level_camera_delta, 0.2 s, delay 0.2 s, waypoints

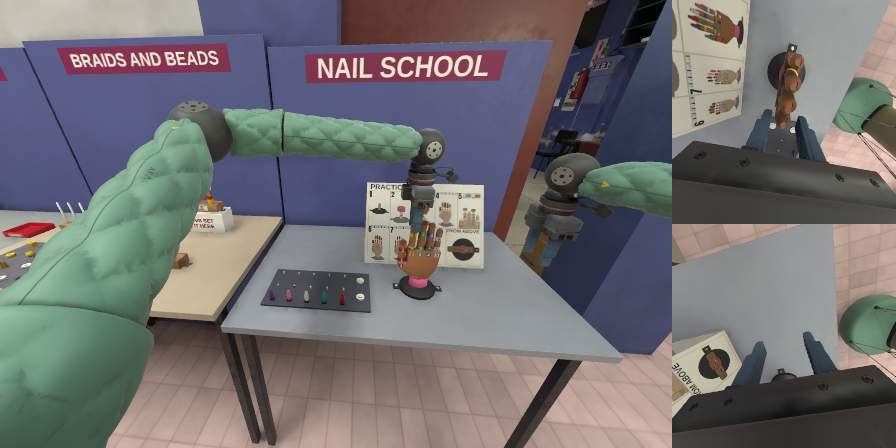R 512 341 519, 0 100 0, -11 0 -99, 53. L 220 297 606, 0 100 0, -9 0 -100, 34. Camera 522, 0 44 90, 100 0 0

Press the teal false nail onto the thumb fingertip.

R500500500500500500500 L445479483501501501480
